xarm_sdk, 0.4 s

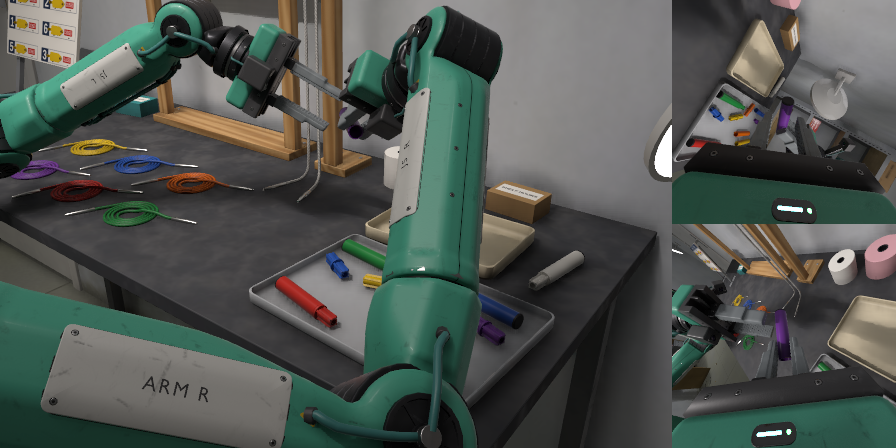R 679 -220 181, 29 77 -57, 63 -60 -49, 18. L 689 -164 189, 36 -81 -46, 35 -34 87, 34. Camera 52 -691 435, 70 56 -45, 62 -78 -1
right.set_servo_cartesian([679.0, -220.4, 180.9, -138.9, -41.2, 16.8])
right.set_gripper_position(140)
left.set_servo_cartesian([689.4, -164.3, 189.4, 117.8, 9.4, 28.9])
left.set_gripper_position(263)

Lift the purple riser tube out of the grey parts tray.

right.set_servo_cartesian([678.5, -220.9, 180.4, -139.0, -41.3, 16.9])
right.set_gripper_position(0)
left.set_servo_cartesian([692.4, -171.3, 186.6, 117.9, 9.9, 29.0])
